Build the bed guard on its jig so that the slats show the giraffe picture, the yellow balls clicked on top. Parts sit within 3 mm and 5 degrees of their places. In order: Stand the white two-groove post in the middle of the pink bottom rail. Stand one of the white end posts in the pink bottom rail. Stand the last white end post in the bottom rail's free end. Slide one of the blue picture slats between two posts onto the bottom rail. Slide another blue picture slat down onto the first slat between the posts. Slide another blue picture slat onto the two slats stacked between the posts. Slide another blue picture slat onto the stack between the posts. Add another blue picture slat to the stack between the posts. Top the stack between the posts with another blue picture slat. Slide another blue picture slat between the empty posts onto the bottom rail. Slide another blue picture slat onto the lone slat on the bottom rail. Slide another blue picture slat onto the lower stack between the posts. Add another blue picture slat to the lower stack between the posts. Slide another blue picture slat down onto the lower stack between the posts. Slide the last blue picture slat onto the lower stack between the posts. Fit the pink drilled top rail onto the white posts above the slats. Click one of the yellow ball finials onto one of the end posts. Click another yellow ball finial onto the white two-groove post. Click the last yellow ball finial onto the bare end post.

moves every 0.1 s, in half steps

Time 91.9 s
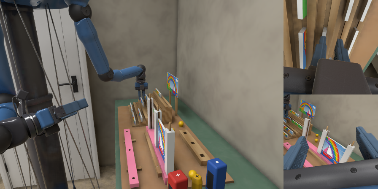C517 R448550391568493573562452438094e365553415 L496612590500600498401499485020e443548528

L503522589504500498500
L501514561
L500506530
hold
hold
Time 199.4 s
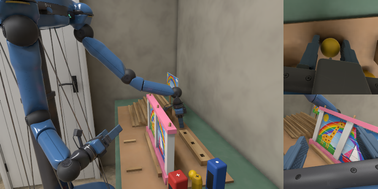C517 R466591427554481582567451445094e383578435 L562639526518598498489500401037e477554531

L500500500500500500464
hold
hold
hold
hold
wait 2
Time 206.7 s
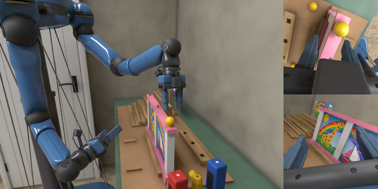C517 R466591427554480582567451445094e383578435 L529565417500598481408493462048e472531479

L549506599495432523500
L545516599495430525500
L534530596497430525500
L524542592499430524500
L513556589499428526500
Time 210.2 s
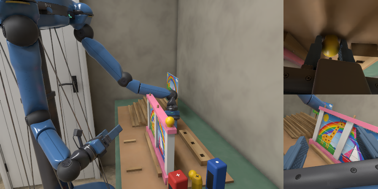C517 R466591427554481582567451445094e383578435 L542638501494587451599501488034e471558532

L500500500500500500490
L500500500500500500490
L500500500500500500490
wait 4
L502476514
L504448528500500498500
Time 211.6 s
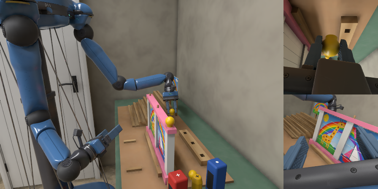C517 R466591427553481582567451445094e383578435 L544607512506586450600491497034e461565537

L509378527496486486500
L507378523496486488500
L504380512496484488500
L490392481497482492500
L473408447498482498500
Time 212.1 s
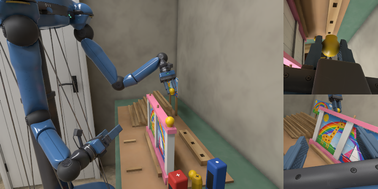C517 R466591427554481582567451445094e383578435 L543575513523584450597481514034e460566538

L461440414499482504500
L454472395499484508500
L451492387497486510500
L449500388498486512500
L450502390498486512500
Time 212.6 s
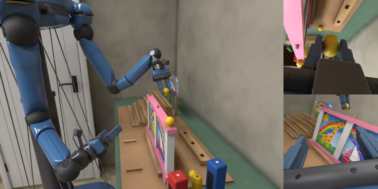C517 R466591427554480582567451445094e383578435 L532570487523585453596489527034e455568526

L450502390498486512500
L452500393500488512500
L455500403499488510500
L467500428499492506500
L480500454499496504500
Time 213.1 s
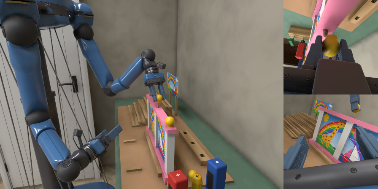C517 R466591427554480582567451445094e383578435 L519570458520587455592498538034e451568515

L489500473499496504500
L492500487
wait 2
L500500500
hold
L500500500
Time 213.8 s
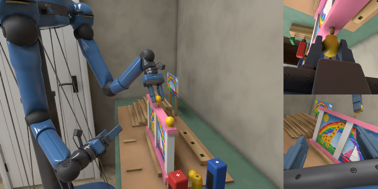C517 R466591427554481582567451445094e383578435 L518570456520587455592500540034e451568513

L500508500
L498520500
L498526500
L500528500
L500530500
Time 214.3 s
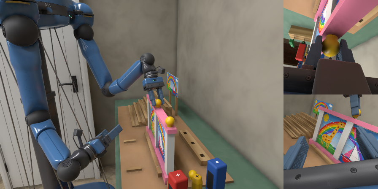C517 R466591427554481582567451445094e383578435 L518576456520587455592500540034e448569515

L498530500
L498530500
L500524500
L502512500
L500498500
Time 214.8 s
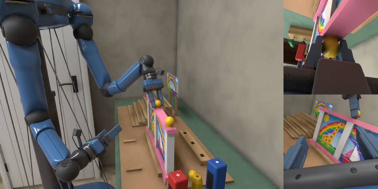C517 R466590427553480582567451445094e383578435 L517577456521586453592499540034e447570516

L500496500
hold
L498494500
hold
hold
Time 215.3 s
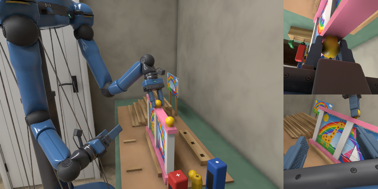C517 R466591427554481582567451445094e383578435 L518576456520587455592500540034e448570515

hold
R506506503489490522500 L500498500498500500514
R511514505477480543500 L498492502
R513516504470478550500 L495468509
R515518504466482553500 L492446515499504496500
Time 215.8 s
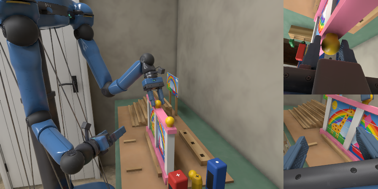C517 R469593428545506589584464460094e386578431 L517573456520587454592500540046e449569515

R516518502462490553500 L484452530503516490500
R518520498456498552500 L474472546508532483500
R520520497454506548500 L465502559515548474500
R522518495453514544500 L458524568518558469500
R519516493455524542500 L456532568520562467500
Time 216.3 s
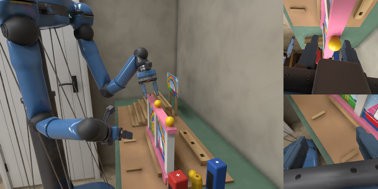C517 R474599427529559575594495467094e391578427 L509569469521587455598479505048e444572520

R519514492455530540500 L456534568522564465500
R521512489456538534500 L456534568522564465500
R521512489457542528500 L458534568522564467500
R519510490463540523500 L459534570522564469500
R515506492470532516500 L459536570522564471500
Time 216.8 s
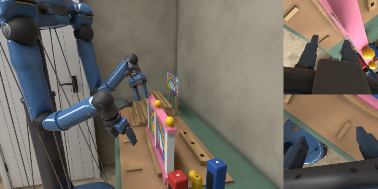C517 R480602425525591534577503436094e394578428 L497578489524588459570455444048e425578531

R507504495483518508500 L457542570527566474500
R502502498494506501500 L457546570531566478500
L457550572536564483500
L457554574541562489500
L459556574544560494500
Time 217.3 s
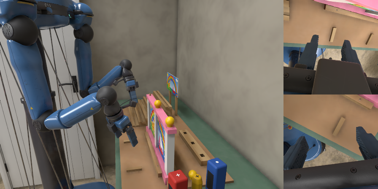C517 R481603424525594524572499430094e394578428 L485592509519595474514471405048e407578535

L463556571546558496500
L471548560540548497500
L480534545530534498500
L487518524516518498500
hold
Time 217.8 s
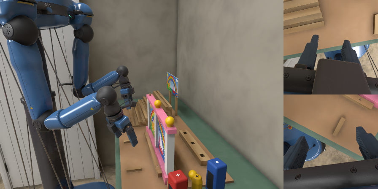C517 R481603424525594525572499430094e394578428 L478603523516599497477501403048e396576537

hold
hold
B501499500
B501495504
B502485512
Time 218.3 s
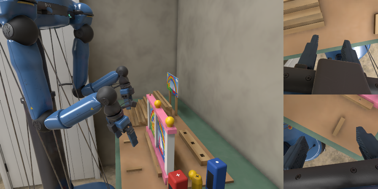C517 R481603424525594525572499430094e395578427 L478603523516599497476501403048e396576536

B503474521
B504464528
B505457534
B507450540
B508446544
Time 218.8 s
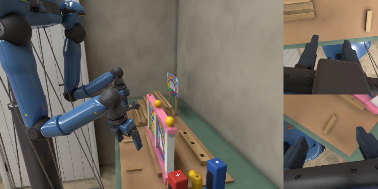C517 R485603415522594527579499439094e399578408 L471603513517599499488501401048e388576517

B509443546
B509443547
B508444546
B507447544
B507451540
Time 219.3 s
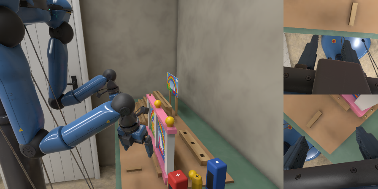C517 R494603404517594531588499453094e411578381 L464603498516599502504501400048e381576486

B506458534
B504467527
B503476520
B502486512
hold
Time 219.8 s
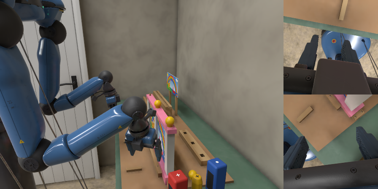C517 R501603397513594532593500463094e420578367 L460603487516599504515502401048e379576469

hold
hold
R499498502
hold
hold
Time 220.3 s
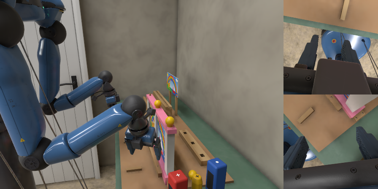C517 R500602398513594532593499463094e420578368 L460603488516599504515501401048e379576469

hold
hold
hold
R524486494501500498460
R552474483501500498460
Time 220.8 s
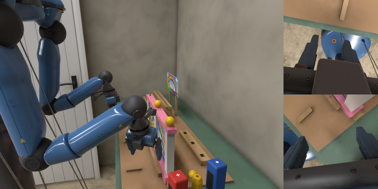C517 R503601397514594532593499463094e422578368 L460603487516599504515501401048e379576469

R580464474501500496460
R597458471501500496461
R606458475
R610464484
R613478498
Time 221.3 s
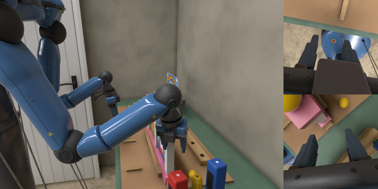C517 R529591391515593533593498463054e448571368 L460603487516599504515501401048e379576469

R608496513498500501500
R584530533497500503500
R559566551499502502500
R529592554500502500500
R508604546
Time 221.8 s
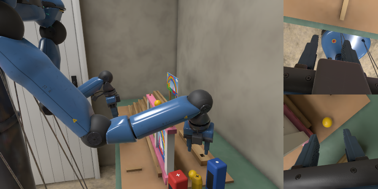C517 R550603400513594532593500463048e464562372 L460603487516599504515501401048e379576469

R493612531
R486608519500500500500
R486584513
R490556508
R495528503
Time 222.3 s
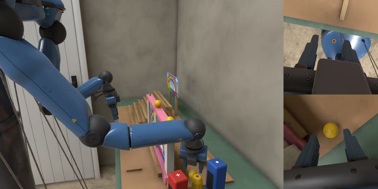C517 R548626405512594532593500463048e462563374 L460603487516599504515501401048e379576469

R498508501
hold
R498500499
hold
hold
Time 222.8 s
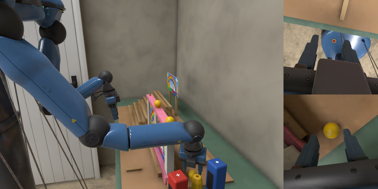C517 R548628405513594532593500463048e462564374 L460603487516599504515501401048e379576469

R504522507
R508542515
R508546517
R506538514
R502522509
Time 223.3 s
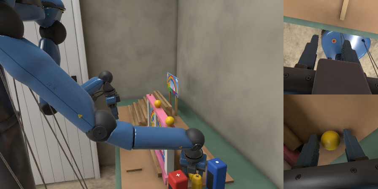C517 R549638409512594532593500463048e466560376 L460603487516599504515501401048e379576469

hold
hold
R501498498501500498460
R500500500500500500460
R500500500500500500460
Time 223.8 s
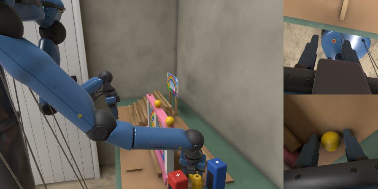C517 R549638409513594532593500463048e466560376 L460603487516599504515501401048e379576469

hold
R500500500500500500460
R500500500500500500490
R500500500500500500490
R500500500500500500490
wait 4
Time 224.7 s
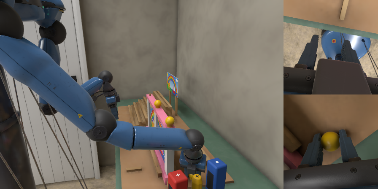C517 R550638409513594532593500463034e467560376 L460603487516599504515501401048e379576469

R496472491
R494442486
R496420505500496500500
R501410534500492500500
R504406561499490502500
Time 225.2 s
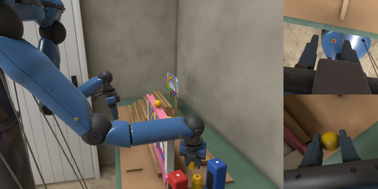C517 R549622410513594533594499466034e463562376 L460603487516599504515501401048e379576469

R505410582499488502500
R496416596500486500500
R485424602500484500500
R475430605502484501500
R469436606502484501500
